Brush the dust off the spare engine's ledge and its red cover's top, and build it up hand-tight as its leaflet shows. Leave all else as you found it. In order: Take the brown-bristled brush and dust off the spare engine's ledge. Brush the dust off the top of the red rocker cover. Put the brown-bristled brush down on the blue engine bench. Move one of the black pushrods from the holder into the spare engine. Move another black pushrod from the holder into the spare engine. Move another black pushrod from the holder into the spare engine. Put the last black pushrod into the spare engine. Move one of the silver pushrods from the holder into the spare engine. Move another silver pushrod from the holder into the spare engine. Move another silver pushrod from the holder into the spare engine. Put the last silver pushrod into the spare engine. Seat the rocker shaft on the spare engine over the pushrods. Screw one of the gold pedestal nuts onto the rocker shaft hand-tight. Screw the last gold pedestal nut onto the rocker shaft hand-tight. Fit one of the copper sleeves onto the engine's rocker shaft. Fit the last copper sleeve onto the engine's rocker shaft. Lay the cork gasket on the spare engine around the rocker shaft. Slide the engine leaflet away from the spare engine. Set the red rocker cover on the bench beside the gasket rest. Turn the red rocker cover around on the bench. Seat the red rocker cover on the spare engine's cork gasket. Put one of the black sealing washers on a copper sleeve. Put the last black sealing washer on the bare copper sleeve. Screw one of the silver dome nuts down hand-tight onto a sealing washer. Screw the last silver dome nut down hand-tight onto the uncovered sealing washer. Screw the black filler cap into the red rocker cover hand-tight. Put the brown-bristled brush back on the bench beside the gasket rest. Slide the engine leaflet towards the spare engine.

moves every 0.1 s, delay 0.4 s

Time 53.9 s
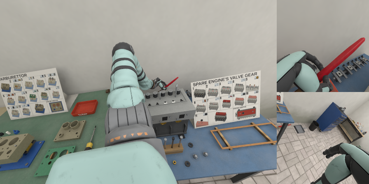C540 R612571162500600500592500539081t513490603i518589604m503590605e538523100 L534625402577562481484491402004t516473590i516450590m505462552e479535356 E580539

L446500500500494503500
L446501500500494504500
L447501500500494504500
L449501500500494504500
L462509499500496503500
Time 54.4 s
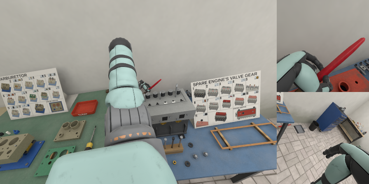C539 R612571162500600500592500539081t513490603i518589604m503590605e538523100 L504626402574567491496490401004t516473590i516450590m505462552e478531354 E580539

L478518499500497501500
L493525499
L505526499500501500500
L518515498501502499500
L528503497501503499500
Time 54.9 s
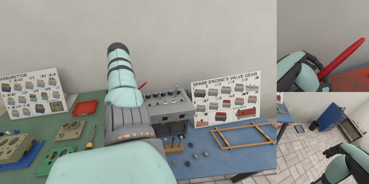C539 R612571162500600500592500539081t513490603i518589604m503590605e539523100 L479630403570571497506490401004t516473590i516450590m505462552e475535355 E580539

L532498496500504499500
L532497496500504498500
L532497497500504497500
L529497498499504498500
L517497498
